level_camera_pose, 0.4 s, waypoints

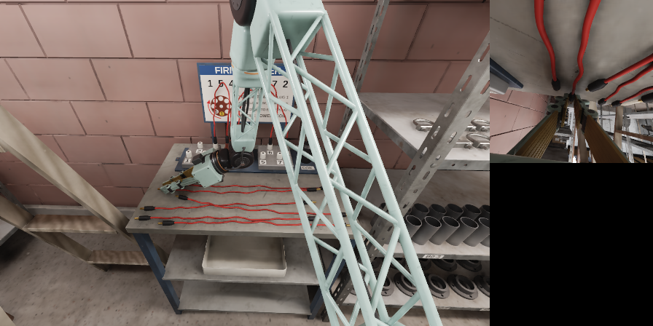R -308 578 615, -87 50 2, -2 0 -100, 15. Base. Head -12 37. Camera 612, 0 60 80, 100 0 0
R423644404413550502498500400015 B500500500 E500500

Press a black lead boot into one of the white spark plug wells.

R427636405423563499510511401000
